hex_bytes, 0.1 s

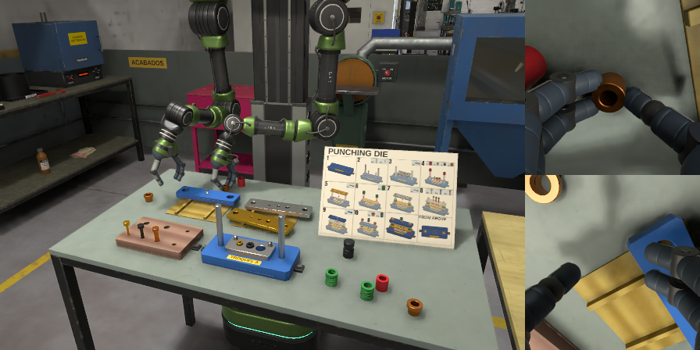R -350 568 1284, 0 100 0, 75 -1 67, 49, tips 0 -34 146, 12 32 147, -12 32 147. L -160 636 1366, 5 100 4, -71 6 -70, 15, tips 0 16 144, 12 -16 146, -12 -17 146. Base. Camera 1540, -1 40 92, 100 2 0

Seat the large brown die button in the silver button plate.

8008008008008008009CF8008008008008008008008008008117FF775800800800FF9800800800800800800800800800800800800
